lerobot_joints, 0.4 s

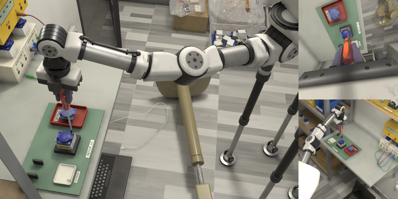R joints -15 97 62 35 -70 -107 -78, 940 -11 263, 6 -2 -100, -87 50 -6, 22. Torso joints 679. Base. Camera 883 662 1066, -18 -59 -79, -96 29 0
{"j1.pos": -15.2, "j2.pos": 96.7, "j3.pos": 62.3, "j4.pos": 34.6, "j5.pos": -70.3, "j6.pos": -107.4, "j7.pos": -77.7, "grip.pos": 20, "t1.pos": 679.0, "forward.pos": 0.0, "left.pos": 0.0, "turn_left.pos": 0.0}

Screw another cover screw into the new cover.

{"j1.pos": -15.5, "j2.pos": 95.4, "j3.pos": 58.8, "j4.pos": 36.5, "j5.pos": -67.2, "j6.pos": -108.8, "j7.pos": -113.2, "grip.pos": 0, "t1.pos": 679.0, "forward.pos": 0.0, "left.pos": 0.0, "turn_left.pos": 0.0}
